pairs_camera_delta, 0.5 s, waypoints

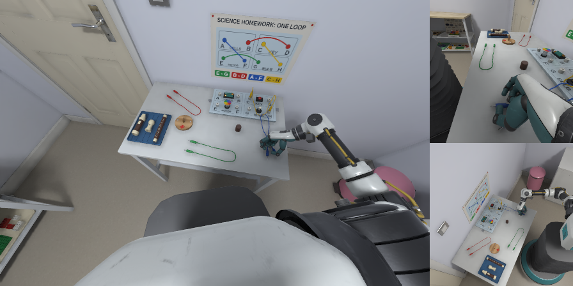R 250 44 677, -30 79 53, -83 -49 26, 12, tips 17 28 106, 18 67 108, 6 44 74, -10 41 66, -21 39 60. Base. Head -9 57. Camera 637, 1 -47 -88

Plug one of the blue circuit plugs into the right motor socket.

position x=+1 y=+5 z=+11 rotation rx=+0.3 ry=+0.1 rz=+0.6 grip=+1 thumb thumb_x=+0 thumb_y=+0 thumb_z=+0 index index_x=+0 index_y=+0 index_z=+0 middle middle_x=+0 middle_y=+0 middle_z=+0 ring ring_x=+0 ring_y=+0 ring_z=+0 little little_x=+0 little_y=+0 little_z=+0
